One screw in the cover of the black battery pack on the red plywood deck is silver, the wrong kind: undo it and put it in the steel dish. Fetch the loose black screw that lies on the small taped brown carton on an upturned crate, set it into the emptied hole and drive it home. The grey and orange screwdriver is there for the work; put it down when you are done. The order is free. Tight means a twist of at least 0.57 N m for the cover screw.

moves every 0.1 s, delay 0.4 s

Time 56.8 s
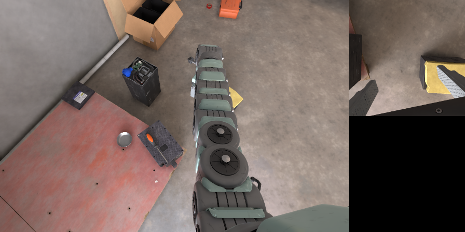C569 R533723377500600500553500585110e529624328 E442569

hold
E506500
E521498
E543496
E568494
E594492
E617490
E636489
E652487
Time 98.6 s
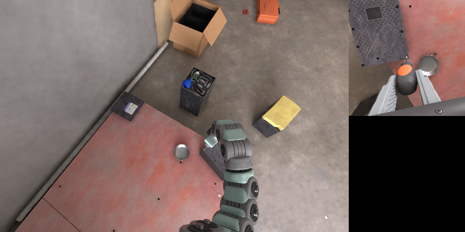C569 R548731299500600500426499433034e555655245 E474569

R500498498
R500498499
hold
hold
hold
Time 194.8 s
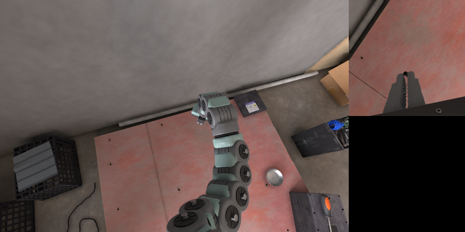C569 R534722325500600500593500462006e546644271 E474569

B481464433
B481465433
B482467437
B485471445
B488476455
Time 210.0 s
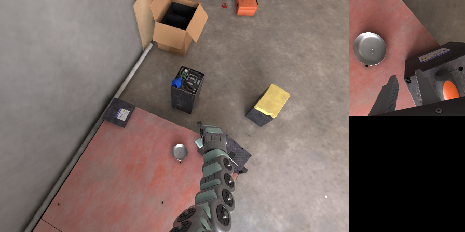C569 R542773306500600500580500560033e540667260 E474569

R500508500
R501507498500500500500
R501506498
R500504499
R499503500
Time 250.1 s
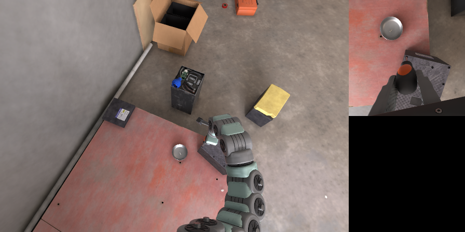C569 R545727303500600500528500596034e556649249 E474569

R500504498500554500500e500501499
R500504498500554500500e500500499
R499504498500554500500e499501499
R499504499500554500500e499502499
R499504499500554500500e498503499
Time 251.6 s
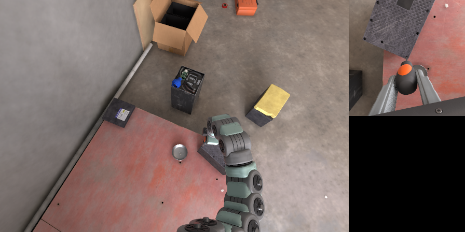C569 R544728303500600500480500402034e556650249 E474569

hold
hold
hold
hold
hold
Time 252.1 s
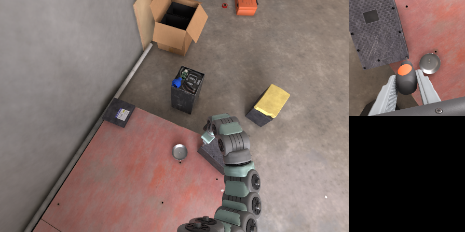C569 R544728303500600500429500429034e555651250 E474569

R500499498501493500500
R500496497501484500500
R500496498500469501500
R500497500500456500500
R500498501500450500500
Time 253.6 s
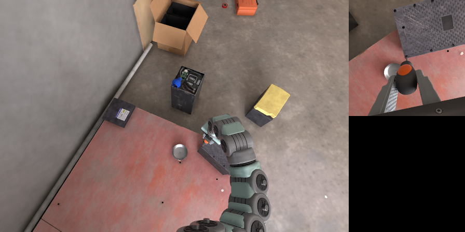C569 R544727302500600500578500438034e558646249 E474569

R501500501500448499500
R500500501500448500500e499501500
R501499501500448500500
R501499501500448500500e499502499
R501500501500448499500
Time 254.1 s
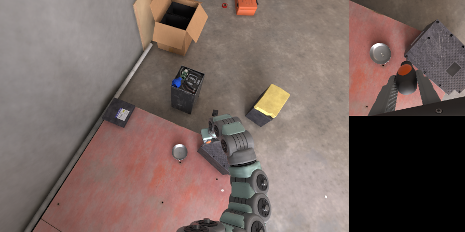C569 R545726302500600500596500529034e558646249 E474569

R500500501500448500500e500501500
R500500500500448500500
R500500501500448500500e501498500
R500500501500448499500e498502500
R499500502501448500500
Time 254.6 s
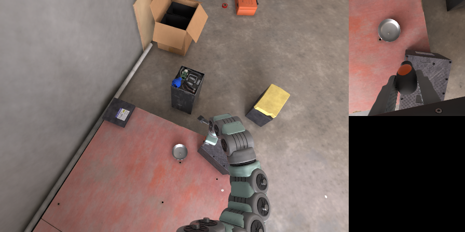C569 R545727302500600500530500595034e558646250 E474569

R499501501500448500500e499501500
R500501500500448500500
R499500501500452500500e500499500
R500500500500470500500
R500499501501489500500
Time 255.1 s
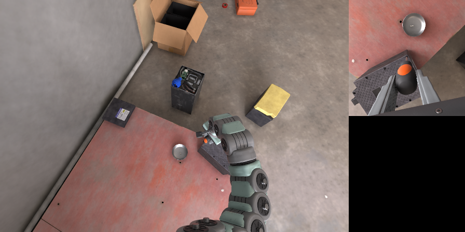C569 R545727303500600500438500579034e558646250 E474569

hold
R500500500500500500500
hold
R500500501
hold
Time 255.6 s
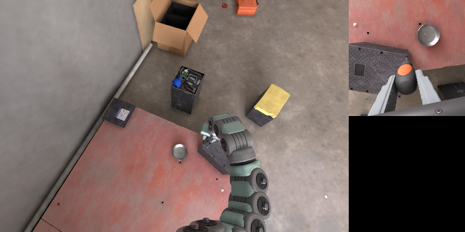C569 R545727303500600501406500534034e558646250 E474569

R500500501
R500501501
R500503501
R500504500
hold
hold
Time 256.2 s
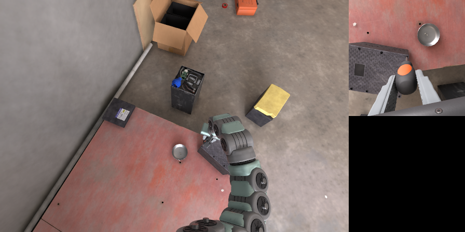C569 R545727303500600500406500534034e558646250 E474569

R500504499500521500500
R500504499500544500500
R500504499501553500500
R501504498501554500500e498507495
R501504498501554500500e499504496
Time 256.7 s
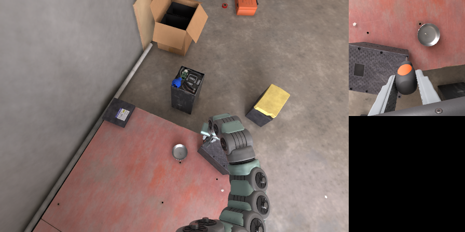C569 R545728303500600500407500537034e558646250 E474569

R501504498501554500500e501501496
R500504498501554500500e500502496
R501504498501554500500e501502496
R501504498501555500500e500503496
R500504498501555500500e500502497
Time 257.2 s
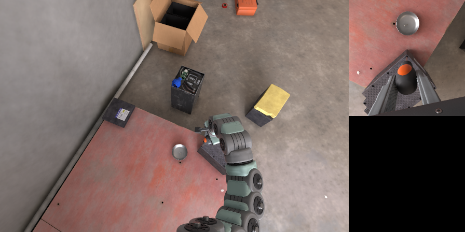C569 R545728303500600499477500597034e556650250 E474569

R500504498501554500500e499503497
R500504499500554500500e499502497
R500504499500555500500e499503498
R499504498501555500500e500502497
R499504498501554500500e501500496
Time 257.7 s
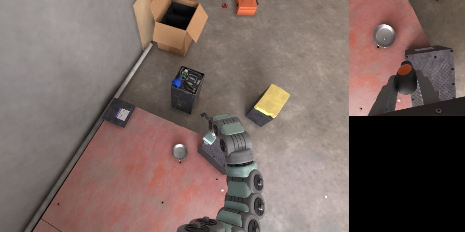C569 R545728303500600500569500572034e556649249 E474569

R500504498501554500500e500501497
R500504499500554500500e499502499
R500504499500554500500e498503499
R500504499500554500500e499503499
R500504499501555500500e499503498
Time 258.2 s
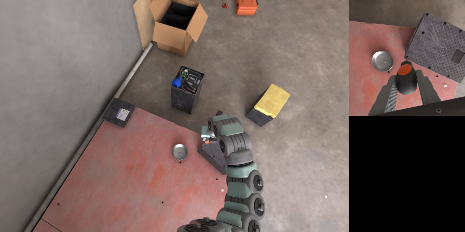C569 R544728303500600500598500482034e556650249 E474569

R499504499501555500500e500500499
R500504499500554500500e499502499
R500504500500554500500e499502499
R500504500501555500500e498504498
R500504499501554500500e500501498
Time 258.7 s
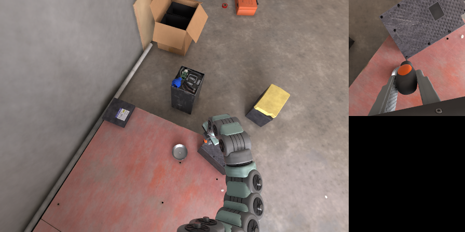C569 R544728303500600500538500408034e556650249 E474569

R501504499501550500500e500502498
R501504499501532500500
R500504499501513500500
hold
hold
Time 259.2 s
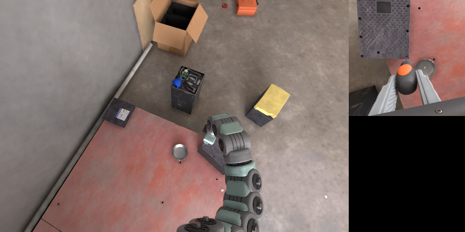C569 R544728303500600500445500417034e555650250 E474569

R500499499501494500500
R500496499501485500500
R500496499500469500500
R500498499499456500500
R500499499500450500500
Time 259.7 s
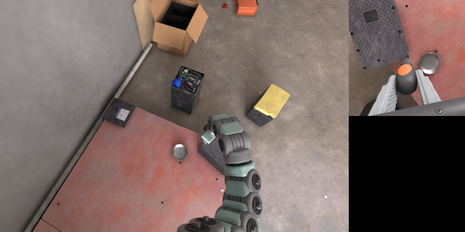C569 R544728303500600500430500429034e555651250 E474569

R500499499500448500500
R501500498500448500500e503496500
R500500500500448500500e499503499
R500499500500448500500
R501499499500448499500e500500500
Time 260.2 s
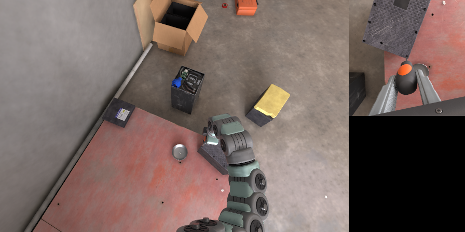C569 R544727303500600501493501400034e557647250 E474569

R502500500500449499500
R500500499500449500500e499502500
R501500500500448500500
R501500500500448500500e501499500
R502500500500448499500e499502500
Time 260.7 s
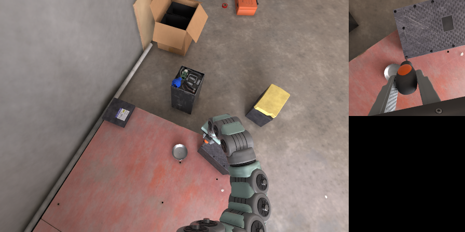C569 R545726302500600501578500438034e558646249 E474569

R501499501500448499500
R500500501500448500500e499501501
R501499501500448500500
R501499501500448500500e499502500
R501500501500448499500
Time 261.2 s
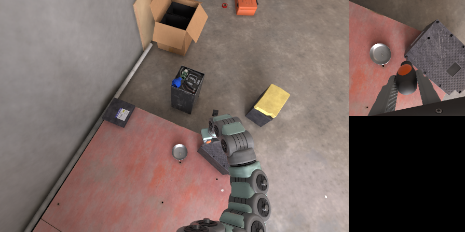C569 R545727302500600500596500529034e558646249 E474569

R500500501500448500500e500500501
R500500501500448500500
R500500501501448500500e500501500
R500500501501448499500e498503499
R499500501500448500500
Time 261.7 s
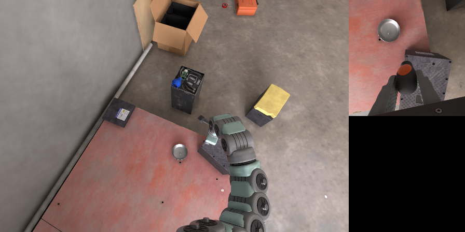C569 R545727303500600500531500595034e558647250 E474569

R499500501500448500500e499502501
R500500502500448500500
R499500500500451500500e500499501
R500500500500469500500
R499500501501489500500
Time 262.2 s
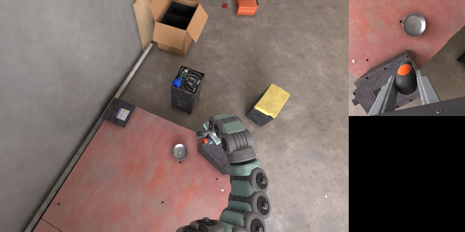C569 R545727303500600500439500579034e558646250 E474569

hold
R500499500500500500500
hold
hold
R500501500
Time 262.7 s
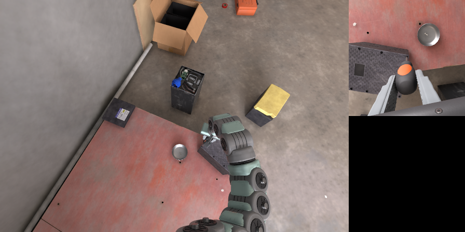C569 R545727303500600500406500534034e558646250 E474569

hold
R499503500
R499504500
hold
R500503499
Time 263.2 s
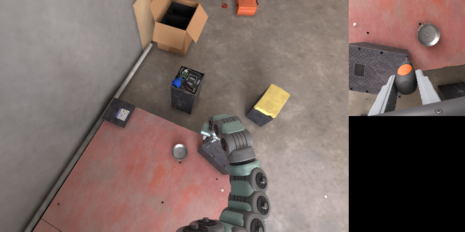C569 R545728303500600500406500534034e558646250 E474569

hold
hold
R500503499500522500500
R500504499500544500500
R501504498500553500500
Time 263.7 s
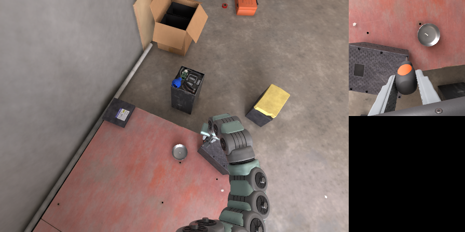C569 R545728303500600500406500534034e558647250 E474569

R501504497501554500500e498507495
R501504497501554500500e499505495
R501504498501554500500e500503496
R501504498500555500500e500502497
R501504498500555500500e501500497
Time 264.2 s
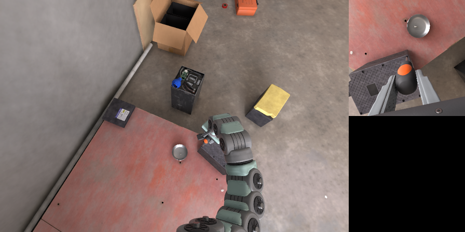C569 R545728303500600500442500581034e556649250 E474569

R501504497500554500500e500502497
R500504497500554500500e500502497
R500504497500555500500e499503497
R500504498500555500500e499502498
R500504498500554500500e500500499
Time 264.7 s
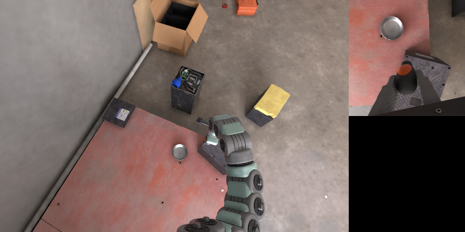C569 R545728303500600500536500593034e556650249 E474569

R500504498500554500500e500501498
R500504498500555500500e500502498
R500504498500555500500e499503498
R499504498500554500500e500500499
R499504498500554500500e499501499
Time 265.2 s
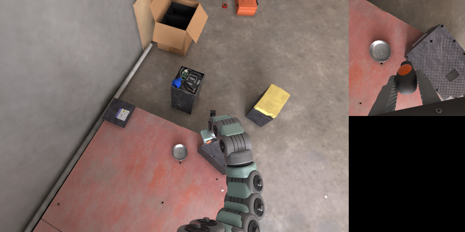C569 R545728302500600500598500521034e556650249 E474569

R500504499500554500500e499502500
R500504499500555501500e498504499
R500504499500555501500e499503499
R500504499500554500500e500501499
R500504499500554500500e501500500
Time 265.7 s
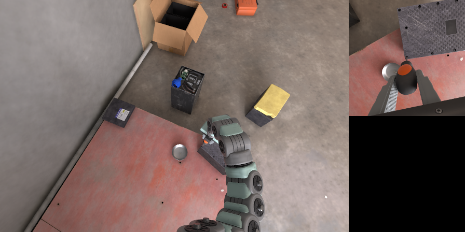C569 R544728302500600500571500430034e556650249 E474569

R500504499500555500500e499502499
R500504499500555500500e499502499
R500504499500551500500e498504498
R500503499500532500500
hold
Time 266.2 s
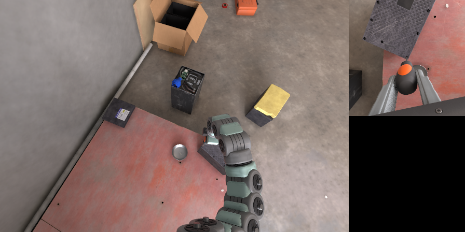C569 R544728303500600500480500402034e556650249 E474569

R500503498501503501500
hold
hold
R500499499500494500500
R500496499500485500500
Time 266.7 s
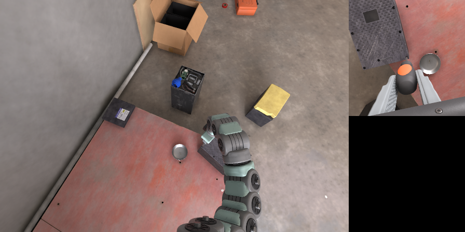C569 R544728303501600500430500429034e555651250 E474569

R500495498500469500500
R500498499500456500500
R500500499500450500500
R500499499500448500500
R501499499500448500500e503495501
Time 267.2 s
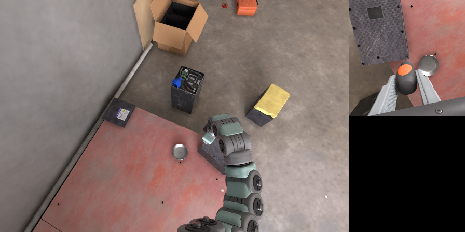C569 R544727303500600501442501419034e556650249 E474569

R500500499500448500500e499501500
R500500500500448499500
R500500499500448499500e501498501
R501499500500448500500e500502500
R501499500500449500500
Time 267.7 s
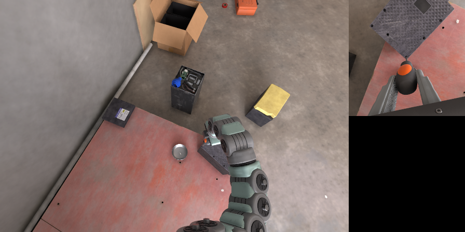C569 R544727302500600500531501405034e558646249 E474569

R501500500500449500500e500501500
R501500500500448499500
R501500500500448499500e499501500
R501500500500448499500
R501499501500448500500e499502500
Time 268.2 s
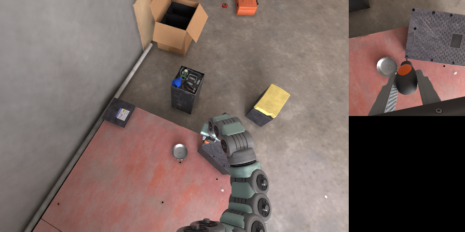C569 R544727302500600500596500471034e558646249 E474569

R501499501500448500500
R501500501500448500500e500501501
R501500501500448499500
R500500501500448500500e499502501
R500500501500448500500
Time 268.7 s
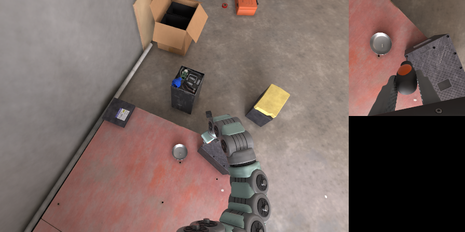C569 R545727302500600501578500563034e558647249 E474569

R500500501500448500500e500500500
R500500501501448499500e498503500
R499500501501448500500
R499500501500448500500e499501501
R500500501500448499500
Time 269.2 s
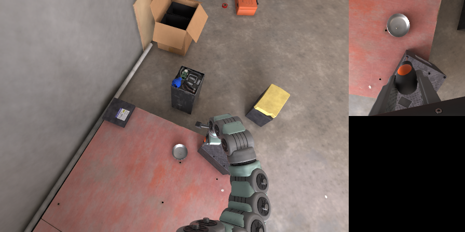C569 R545727302500600500492500600034e558646250 E474569

R499500501500451500500
R500500500500469500500
hold
R500499501500498500500
hold
